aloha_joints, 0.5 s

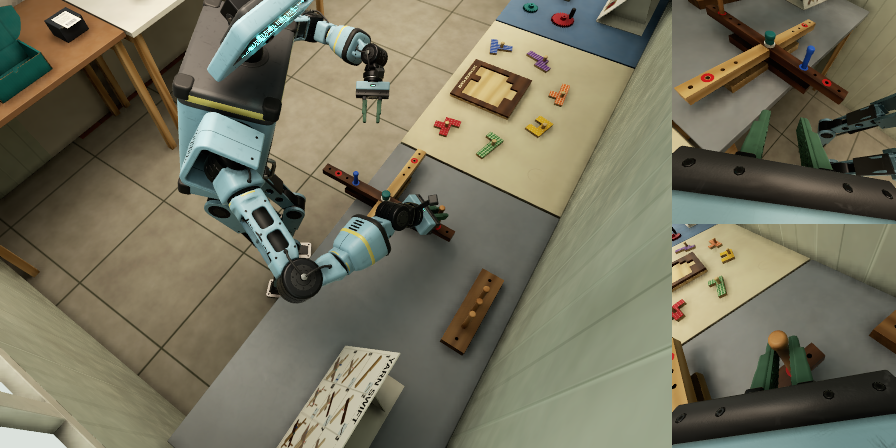R joints 74 53 -72 105 -141 34 36, 599 -199 140, 72 42 -56, 50 -87 0, 14. L joints 40 57 -34 118 -76 61 -58, 380 162 143, 0 -83 -55, -100 0 0, 34. Torso joints 469. Base. Camera 382 -891 1240, -7 50 -86, 100 8 -4
[0.693, 0.992, -0.593, 2.060, -1.322, 1.067, -1.009, 0.31, 1.292, 0.923, -1.258, 1.830, -2.468, 0.602, 0.633, 0.12, 0.469, 0.000, 0.000, 0.000]

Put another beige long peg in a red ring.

[0.693, 0.992, -0.593, 2.060, -1.322, 1.067, -1.009, 0.31, 1.299, 0.925, -1.262, 1.828, -2.450, 0.604, 0.624, 0.26, 0.469, 0.000, 0.000, 0.000]
